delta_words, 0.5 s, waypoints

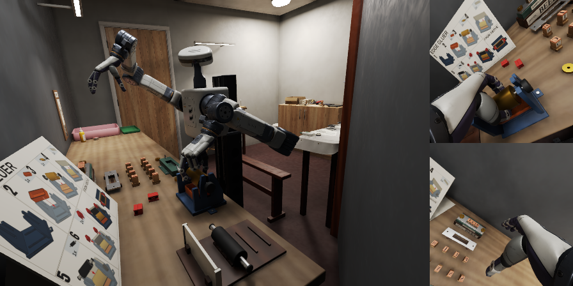R -450 -13 914, 0 100 0, -87 0 -50, 96, tips 15 -12 123, 21 106 124, 4 106 125, -13 107 122, -28 104 102. L -81 281 644, 3 100 -4, 87 0 50, 43, tips 15 -16 124, 24 -74 125, 6 -74 125, -10 -42 56, -22 -42 51. Base. Camera 370, -2 26 96, 100 6 0

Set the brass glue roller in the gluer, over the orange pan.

R right 0 L left 1 down 31 away 1 tipaway 0 close 14t503464489i498519495m499517494r500500500l500500500 B500500500
